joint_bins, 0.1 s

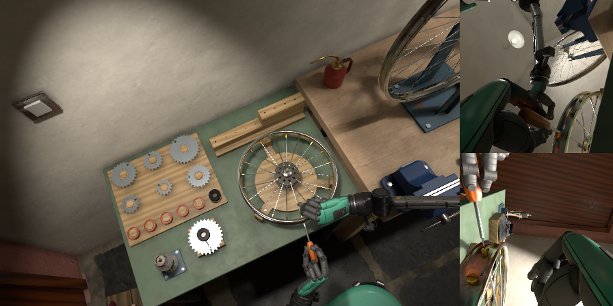R joints 60 49 -83 99 15 8 -9, 554 -23 147, 83 36 -42, -24 92 31, 0, tips 21 44 80, 17 48 124, 6 44 75, -10 40 66, -23 39 60. L joints 12 24 -51 69 11 69 -45, 436 20 55, 90 -38 23, 43 62 -65, 11, tips 15 -32 124, 23 -59 125, 6 -57 125, -10 -43 56, -22 -42 50. Torso joints 331. Base. Camera 387 207 1181, 39 -13 -91, -54 -83 -11

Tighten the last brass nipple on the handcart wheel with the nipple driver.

128 128 128 128 128 128 128 0 128 128 128 128 128 128 128 128 128 128 128 128 128 128 128 129 127 128 126 128 129 128 0 128 128 128 128 128 128 128 128 128 128 128 128 128 128 128 128 128 128 128
